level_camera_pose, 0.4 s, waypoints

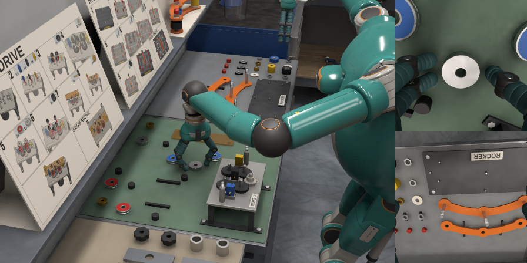R 313 666 1793, 0 100 0, -22 0 -98, 126, tips 0 -75 146, 12 74 147, -12 74 147. L -5 902 1315, 0 100 0, 97 0 22, 49, tips 0 34 145, 12 -33 147, -12 -33 147. Base. Camera 919, 0 52 86, 100 0 0
R578666698500600500478500402126t500500500i500500500m500500500 L499725579500600500597500522049t500500500i500500500m500500500 B500500500

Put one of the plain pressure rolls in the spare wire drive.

L499726579500600500597500522032t500490500i500506500m500509500
